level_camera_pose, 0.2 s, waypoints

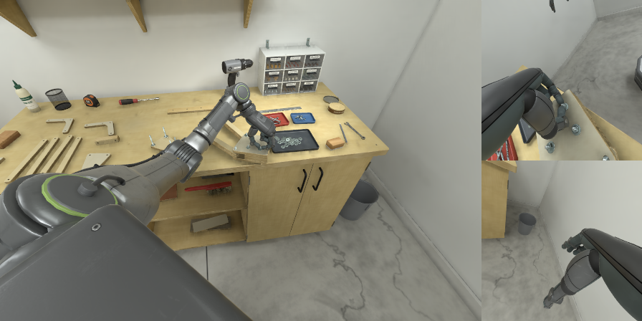R 772 570 135, 0 100 0, 59 0 81, 114, tips 18 -13 147, 25 124 148, 5 125 149, -15 125 145, -33 123 122. L 86 585 672, 0 100 0, -95 -1 33, 0, tips 19 -41 128, 22 -64 130, 8 -54 75, -12 -51 67, -26 -50 61. Camera 1545, 0 70 72, 100 0 0
R693643284500600500559500581114t500500500i500500500m500500500r500500500l500500500 L522646418500600500405499533000t500500500i500500500m500500500r500500500l500500500

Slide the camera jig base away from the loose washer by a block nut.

L522647417499600500405499531001t504488494i502507496
